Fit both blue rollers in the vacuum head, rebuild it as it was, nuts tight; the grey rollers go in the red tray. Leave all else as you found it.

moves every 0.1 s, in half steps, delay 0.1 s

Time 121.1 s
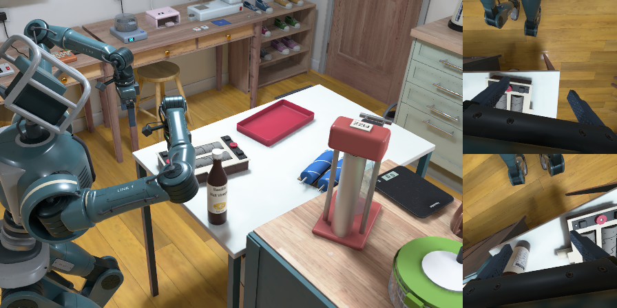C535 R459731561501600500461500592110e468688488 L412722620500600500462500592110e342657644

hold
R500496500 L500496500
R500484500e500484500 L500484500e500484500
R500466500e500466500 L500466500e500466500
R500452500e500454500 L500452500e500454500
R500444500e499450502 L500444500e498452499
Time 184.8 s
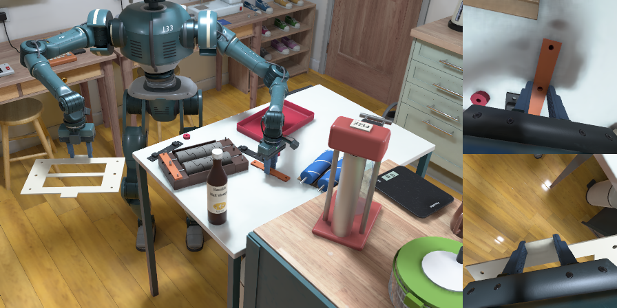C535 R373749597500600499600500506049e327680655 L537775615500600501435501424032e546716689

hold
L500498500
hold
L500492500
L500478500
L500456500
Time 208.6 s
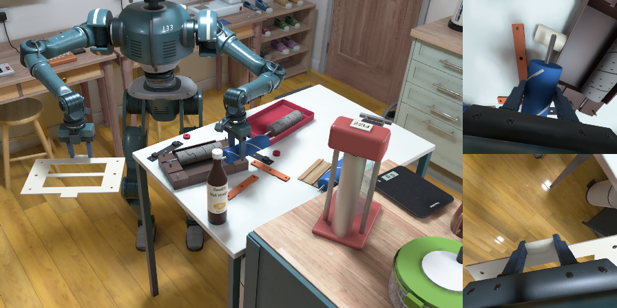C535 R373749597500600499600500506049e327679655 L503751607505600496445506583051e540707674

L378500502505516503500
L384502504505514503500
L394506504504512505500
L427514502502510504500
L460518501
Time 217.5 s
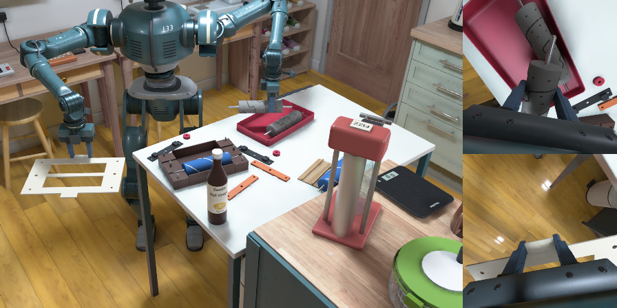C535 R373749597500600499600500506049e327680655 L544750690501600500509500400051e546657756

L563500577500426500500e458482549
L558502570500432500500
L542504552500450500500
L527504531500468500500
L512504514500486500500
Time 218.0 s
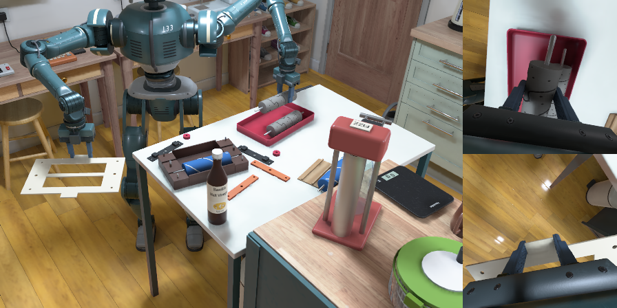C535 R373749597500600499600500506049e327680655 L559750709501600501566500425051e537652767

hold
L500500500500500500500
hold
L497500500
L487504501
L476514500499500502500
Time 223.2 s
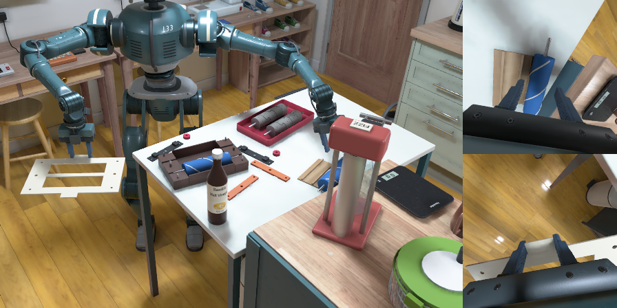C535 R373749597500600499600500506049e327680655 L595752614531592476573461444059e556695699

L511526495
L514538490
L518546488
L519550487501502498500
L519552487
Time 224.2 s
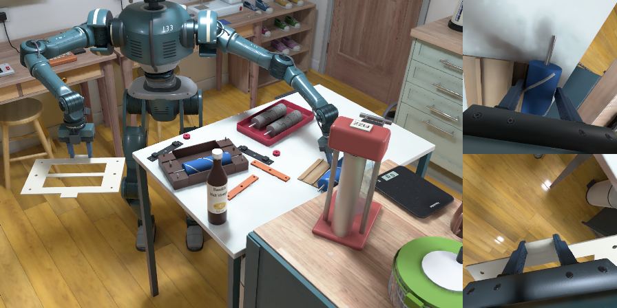C535 R373749597500600499600500506049e327680655 L602770610531592476572461443059e550703688

L500502500500500500492
hold
L501502498500500500492
L501502498500500500492
hold
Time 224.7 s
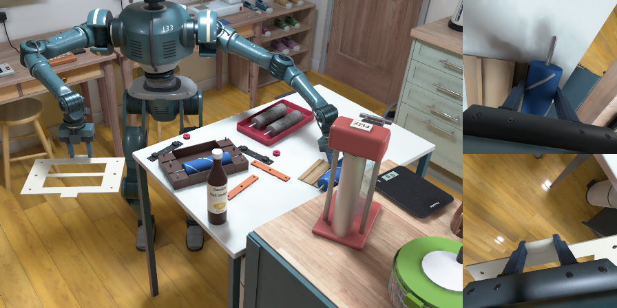C535 R373749597500600499600500506049e327680655 L602770610532592476572460444052e550703688

L500502500500500500492
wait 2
L500488500
L500472500
L500454500
L497444500500502500500
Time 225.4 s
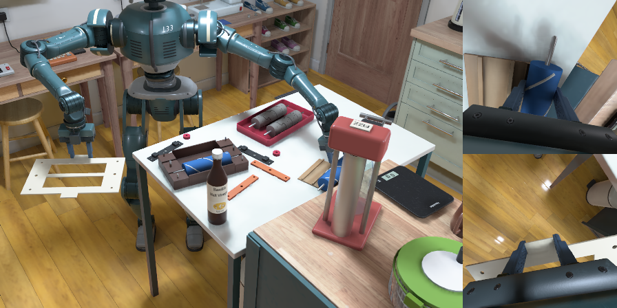C535 R373749597500600499600500506049e327680655 L602768610532592477572461443051e550702688

L489432502501508498500
L473428503507518497500
L442442506513538495500
L415466506523558492500
L400488510527570490500
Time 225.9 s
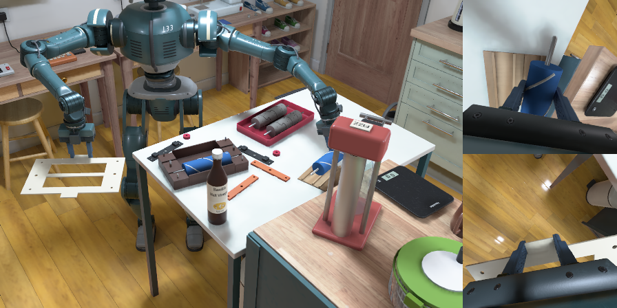C535 R373749597500600499600500506049e327680655 L596751610531592477562462432051e554696694

L394498511529574491500
L391502511527576492500
L390502510526576491500
L391502509525576493500
L391504509523576495500
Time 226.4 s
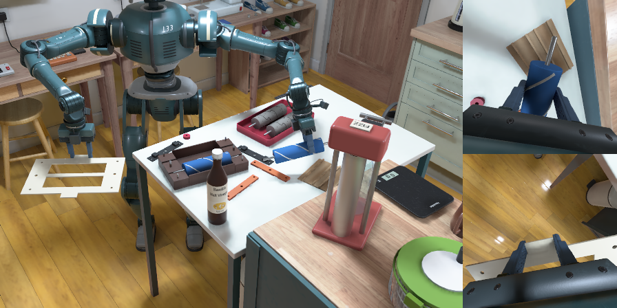C535 R373749597500600499600500506049e327680655 L569750613525595481502480402051e556694699

L390502510523578495500
L391502511523578495500e494500481
L393500510522578496500
L393500510520576497500
L393502510518576498500
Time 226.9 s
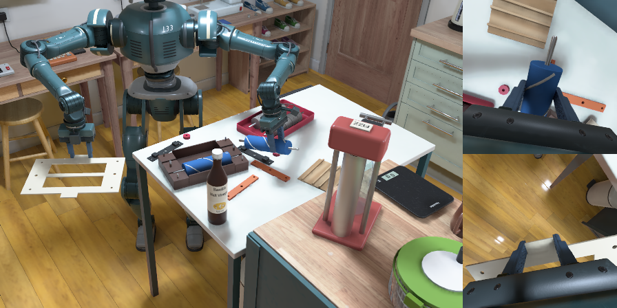C535 R373749597500600499600500506049e327680655 L540750616519597486436502423051e555695695

L393502510518578498500
L394500511517578500500
L391500511514578500500
L393500510514578500500
L393500510514578500500
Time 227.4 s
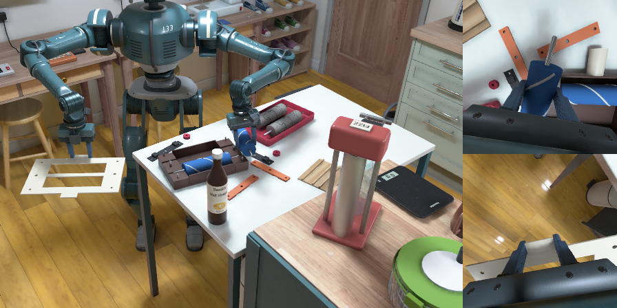C535 R373749597500600499600500506049e327680655 L512750619512599491402511485051e550698685

L394500511513580502500e464506447
L391500511512580504500e461506448
L394498511509578504500e455506446
L394500511509578504500
L398502509508578506500
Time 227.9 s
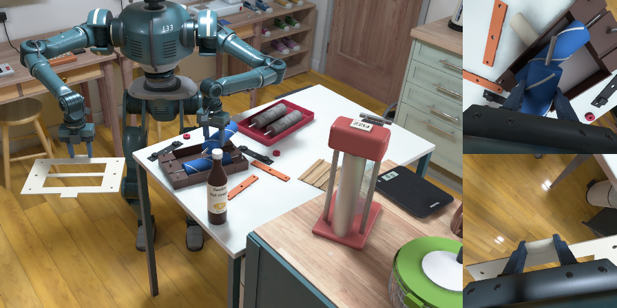C535 R373749597500600499600500506049e327680655 L484750622506600496417507555051e540701672

L405506509508570506500
L432514506505550503500
L460518504502530501500
L486512502
L496504502
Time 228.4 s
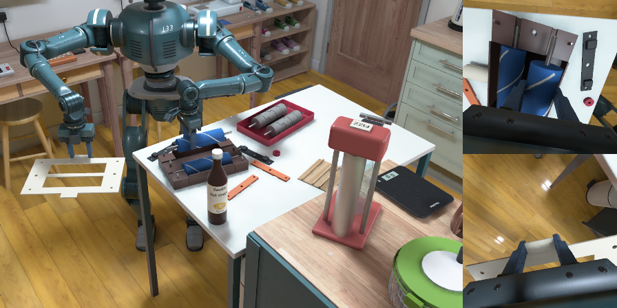C535 R373749597500600499600500506049e327680655 L463753624502600500456501590051e528703662

L500500500500500500500
hold
hold
L501510498502498501500
L501524498
L501534498503498500500
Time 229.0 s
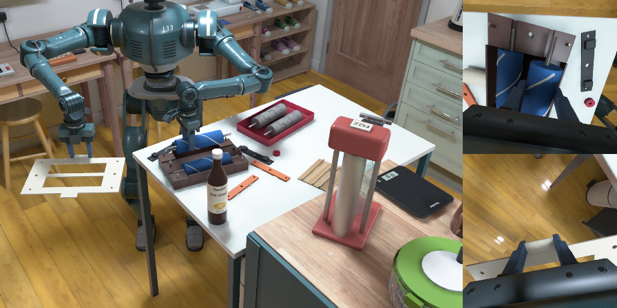C535 R373749597500600499600500506049e327680655 L462754624501600500457500590051e528704662

L500534500
L500536500
L500536500
L500534500
L500526500
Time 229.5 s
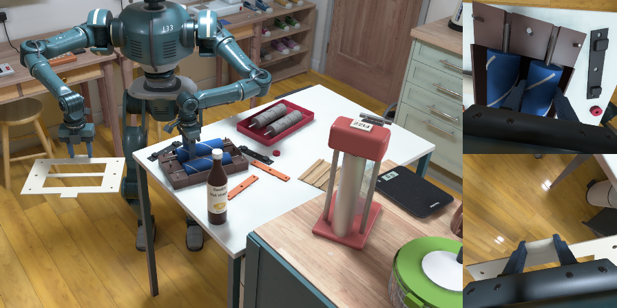C535 R373749597500600499600500506049e327680655 L462764624501600501457499590051e527708662

L500516500
hold
hold
L501502498500500500510
L501502498500500500508
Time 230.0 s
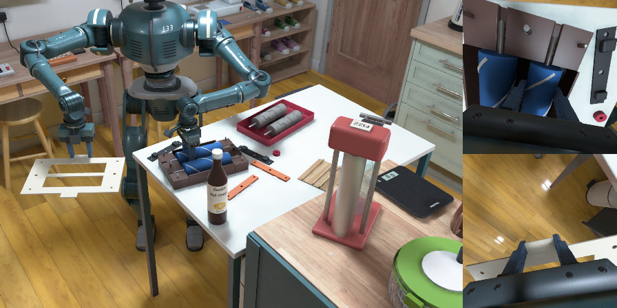C535 R373749597500600498600500506049e327680655 L462767624501600501456499590051e527710663

hold
hold
L502496501
L500484500
L500470500498500499492
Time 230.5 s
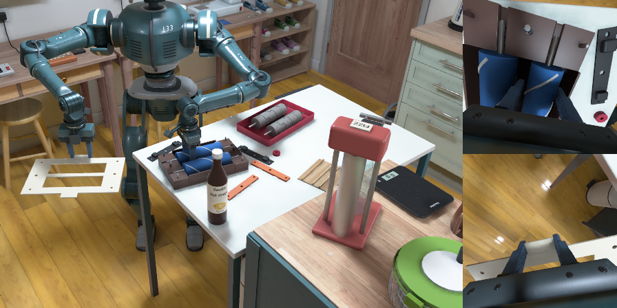C535 R373749597500600499600500506049e327680655 L462768624501600501456499590059e527710663

L500458500
L505452496499498502493
L522456486502496501500
L546462469500490500492
L576476448500482500500
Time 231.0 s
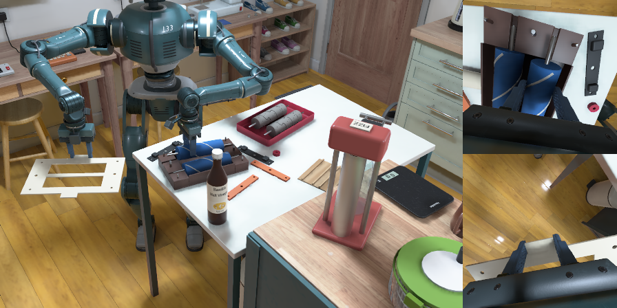C535 R373749597500600499600500506049e327680655 L464758622500600501455499589050e528705662

L598490434501476498500
L604498429498476499500
L610504424498474499500
L613508423500474497500
L611510426500474497500
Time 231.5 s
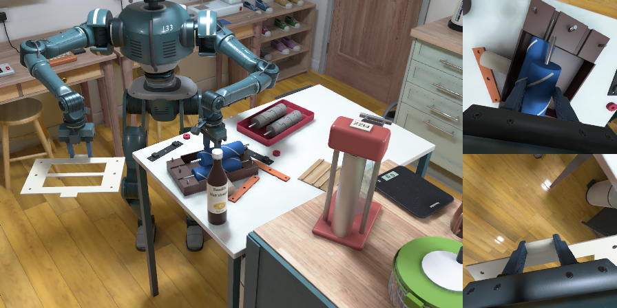C535 R373749597500600498600500506049e327680655 L487753606499600501439499579050e534701666

L601526434500476497500
L586540444500480497500
L557554464500486497500
L533560481
L515556493
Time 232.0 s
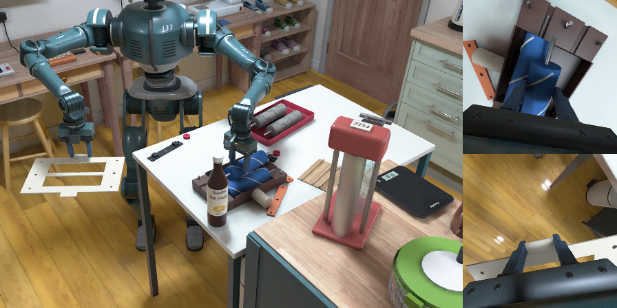C535 R373749597500600498600500506049e327680655 L508756591500600501426499567050e530700662

hold
hold
hold
hold
L498502503
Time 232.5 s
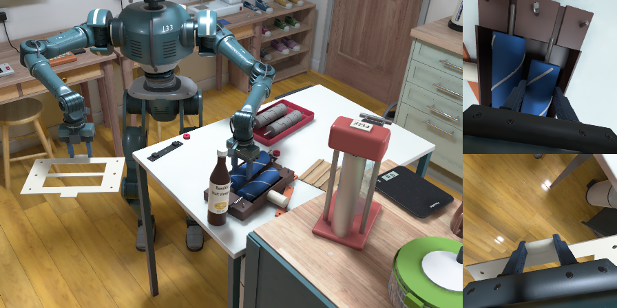C535 R373749597500600498600500506049e327680655 L510761590501600501425500566050e530702662

L493488507
L474476523
L451474541500498500500
L446500545
L453530538502498501500
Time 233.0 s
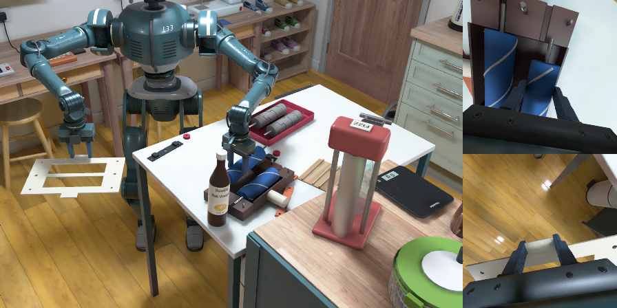C535 R373749597500600499600500506049e327680655 L505758595500600500424500565050e533701665

L469548527
L484542513
L497530505
hold
hold
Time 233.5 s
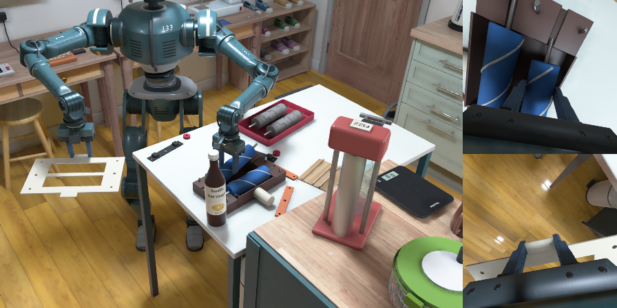C535 R373749597500600498600500506049e327680655 L498762600501600500423501564050e533704666

hold
hold
hold
hold
hold
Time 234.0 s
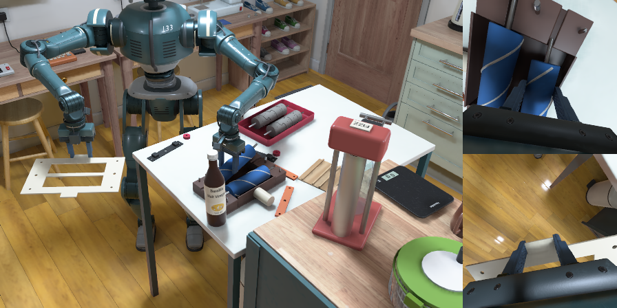C535 R373749597500600498600500506049e327680655 L498762600501600500423500564050e533704666

hold
hold
hold
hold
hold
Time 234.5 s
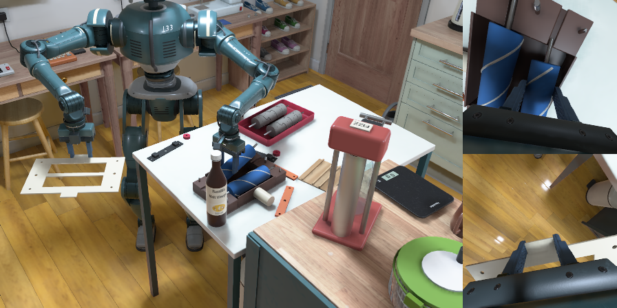C535 R373749597500600498600500506049e327680655 L498762600501600500423500564050e534704666

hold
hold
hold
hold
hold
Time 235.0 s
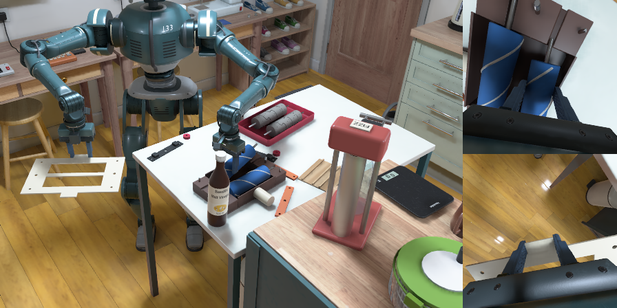C535 R373749597500600498600500506049e327680655 L498762600501600500423500564050e534704666

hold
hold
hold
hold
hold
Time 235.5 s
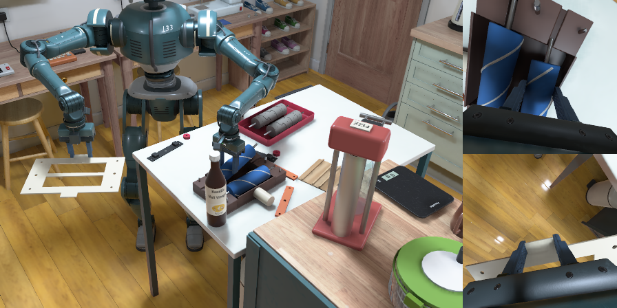C535 R373749597500600498600500506049e327680655 L498762600501600500423500564050e534704666

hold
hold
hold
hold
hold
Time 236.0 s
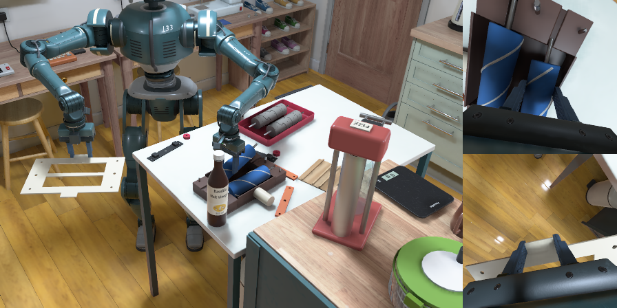C535 R373749597500600498600500506049e327680655 L498762600501600500423500564050e534704666

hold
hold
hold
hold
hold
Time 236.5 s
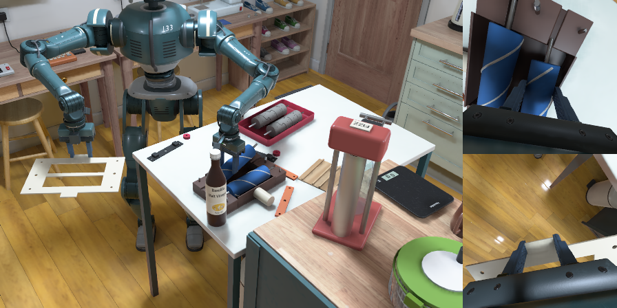C535 R373749597500600498600500506049e327680655 L498762600501600500423500564050e534704666

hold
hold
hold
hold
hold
